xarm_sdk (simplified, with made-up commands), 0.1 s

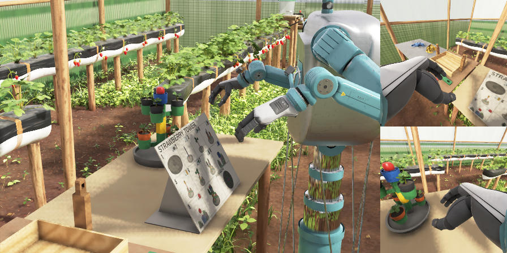R 440 -311 970, 49 41 -77, 64 -76 0, 48, tips 15 15 124, 21 78 125, 4 78 125. L 280 522 1111, 49 -41 -76, -65 -76 0, 53, tips 15 -13 124, 21 -81 125, 4 -81 125. Base. Camera 258 1781 1520, 13 -94 -30, -99 -14 0
right.set_servo_cartesian([439.7, -311.0, 969.8, -180.0, -39.6, 40.1])
right.set_gripper_position(427)
right.move_thumb(15.2, 15.2, 124.2)
right.move_index(21.2, 78.5, 125.3)
right.move_middle(4.0, 78.4, 125.0)
left.set_servo_cartesian([280.0, 521.9, 1111.3, -179.8, -40.1, -40.3])
left.set_gripper_position(471)
left.move_thumb(15.3, -12.8, 124.3)
left.move_index(20.8, -80.6, 125.3)
left.move_middle(3.9, -81.2, 125.4)
base.move(0.0, 0.0, 0.0)

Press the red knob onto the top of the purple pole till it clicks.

finish()
